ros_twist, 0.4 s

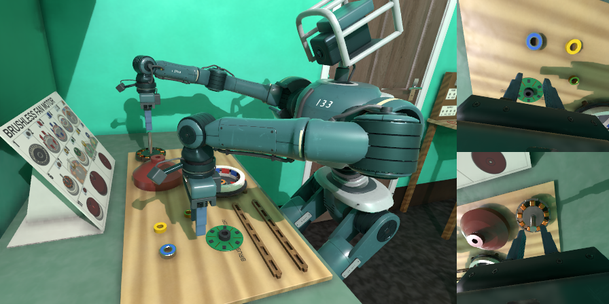R 586 -292 145, 0 1 -100, 0 -100 -1, 31. L 510 208 70, 0 1 -100, 0 -100 -1, 42. Base. Camera 611 671 431, -31 -87 -38, -95 31 5

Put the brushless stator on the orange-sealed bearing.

right_twist: {linear: {x: -0.004, y: -0.004, z: -0.042}, angular: {x: 0.00, y: 0.00, z: 0.00}}
right_gripper: {position: 0.031}
left_twist: {linear: {x: 0.000, y: 0.000, z: 0.000}, angular: {x: 0.00, y: 0.00, z: 0.00}}
left_gripper: {position: 0.042}
cmd_vel: {linear: {x: 0.000, y: 0.000}, angular: {z: 0.000}}
